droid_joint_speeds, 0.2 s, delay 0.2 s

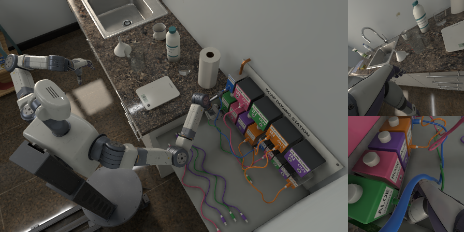R joints 39 39 -15 79 15 -95 142, 652 -506 48, 70 0 -71, -49 -73 -48, 12, tips 15 27 124, 16 65 125, 6 44 70, -10 40 64, -22 39 56. L joints 93 60 -60 140 80 -103 75, 401 199 272, 0 0 -100, -100 0 0, 96, tips 15 12 123, 21 -106 124, 4 -106 125, -13 -107 122, -28 -104 102. Torso joints 632. Base. Camera -152 -688 1375, 42 26 -87, 47 -88 -4

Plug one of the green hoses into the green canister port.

[-0.07, 0.04, 0.04, 0.17, 0.03, -0.10, 0.03, 0.83, 0.000, 0.000, 0.000, 0.000, 0.000, 0.000, 0.000, -0.001, 0.007, 0.000, 0.000, 0.000, 0.004, -0.001, 0.007, 0.00, 0.00, 0.00, 0.00, 0.00, 0.00, 0.00, 0.00, 0.000, 0.000, 0.000, 0.000, 0.000, 0.000, 0.000, 0.000, 0.000, 0.000, 0.000, 0.000, 0.000, 0.000, 0.000, 0.000, 0.000, 0.000, 0.00]
